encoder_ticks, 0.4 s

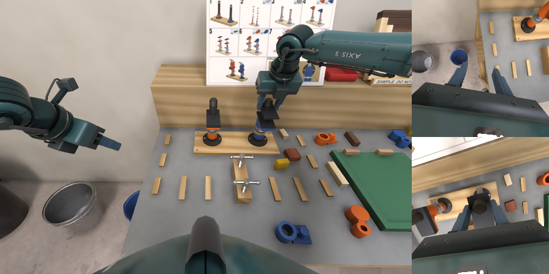R joints 106 35 -108 81 -87 74 47, 590 -205 181, 25 -2 -97, -3 -100 1, 45. L joints 103 78 -100 133 -104 66 38, 421 259 182, 47 -18 -87, -35 -94 0, 56. Torso joints 368. Base. Head 0 44. Camera 111 0 500, 72 0 -69, 0 -100 0
3258,2447,814,2972,1062,2886,2584,45,3224,2934,909,3556,869,2796,2480,56,368,0,0,2048,2047,2548

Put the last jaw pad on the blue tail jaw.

3229,2448,805,2979,1041,2857,2596,62,3224,2934,909,3556,868,2796,2480,56,368,0,0,2048,2047,2548
